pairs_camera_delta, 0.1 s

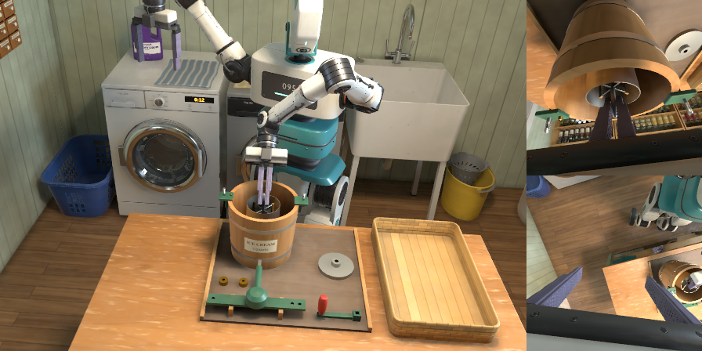R -334 -363 1648, -4 84 55, 90 27 -35, 128. L 0 80 1586, -7 98 -20, 100 6 -3, 9. Base. Camera 1139, 4 -84 -55

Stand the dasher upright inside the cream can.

R: position x=+0 y=+0 z=+0 | L: position x=+0 y=+2 z=+1 rotation rx=+0.1 ry=+0.0 rz=+0.0 grip=+39 | base forward=+0 left=+0 turn_left=+0.0
